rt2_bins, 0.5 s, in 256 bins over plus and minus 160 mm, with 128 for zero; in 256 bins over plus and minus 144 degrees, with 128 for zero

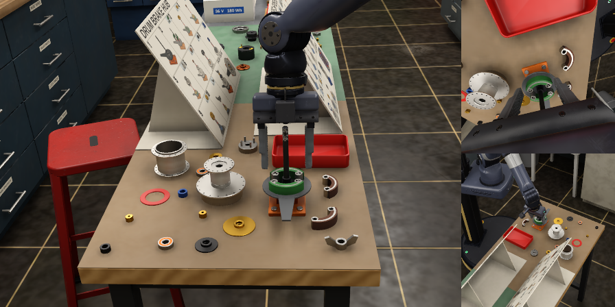R 428 -292 71, 8 24 -97, -95 31 -1, 65. Camera 682 545 573, -16 -86 -48, -97 22 -7

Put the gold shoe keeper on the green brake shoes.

0 125 100 140 128 128 135 184
